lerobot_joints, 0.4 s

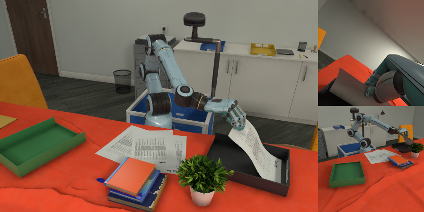R joints -35 -58 85 86 94 49 -110, 549 447 191, 6 66 -75, 7 75 66, 0, tips 16 45 149, 26 60 149, 5 61 150, -15 57 145, -33 59 130. Camera 1535 404 730, -86 -27 -44, -30 95 1
{"j1.pos": -34.7, "j2.pos": -57.6, "j3.pos": 84.5, "j4.pos": 85.6, "j5.pos": 93.8, "j6.pos": 48.7, "j7.pos": -109.6, "grip.pos": 0, "thumb_x.pos": 16.2, "thumb_y.pos": 44.8, "thumb_z.pos": 149.2, "index_x.pos": 25.7, "index_y.pos": 59.7, "index_z.pos": 149.5, "middle_x.pos": 4.8, "middle_y.pos": 60.8, "middle_z.pos": 150.0, "ring_x.pos": -14.5, "ring_y.pos": 57.1, "ring_z.pos": 144.9, "little_x.pos": -32.8, "little_y.pos": 59.5, "little_z.pos": 129.9}

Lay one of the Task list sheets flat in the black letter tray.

{"j1.pos": -27.8, "j2.pos": -58.4, "j3.pos": 85.8, "j4.pos": 95.8, "j5.pos": 101.3, "j6.pos": 57.8, "j7.pos": -123.7, "grip.pos": 0, "thumb_x.pos": 18.1, "thumb_y.pos": 53.5, "thumb_z.pos": 146.4, "index_x.pos": 24.8, "index_y.pos": 55.9, "index_z.pos": 148.1, "middle_x.pos": 5.1, "middle_y.pos": 58.6, "middle_z.pos": 148.3, "ring_x.pos": -14.5, "ring_y.pos": 57.1, "ring_z.pos": 144.9, "little_x.pos": -32.8, "little_y.pos": 59.4, "little_z.pos": 129.9}
